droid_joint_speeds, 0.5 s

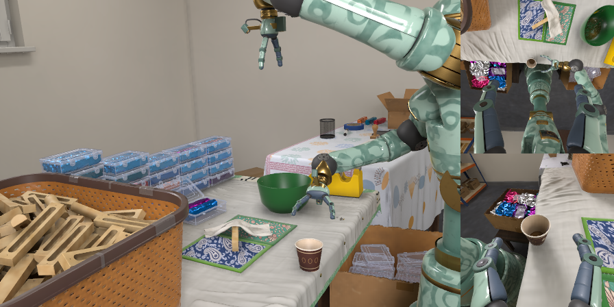R joints 27 27 -50 81 101 -60 3, 330 13 106, -13 88 -46, 99 15 0, 82, tips 0 -47 97, 0 46 97. L joints 120 23 -96 83 -65 98 -30, 410 46 463, 0 0 -100, 0 -100 0, 83, tips 0 50 96, 0 -49 97. Torso joints 458. Camera -28 971 503, 50 -83 -23, -86 -50 -6

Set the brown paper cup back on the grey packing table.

[0.04, 0.14, 0.04, 0.24, 0.01, -0.03, 0.19, 0.01, 0.000, 0.000, 0.000, 0.000, 0.000, 0.000, 0.00, 0.00, 0.00, 0.00, 0.00, 0.00, 0.00, 0.00, 0.000, 0.000, 0.000, 0.000, 0.000, 0.000, 0.000]
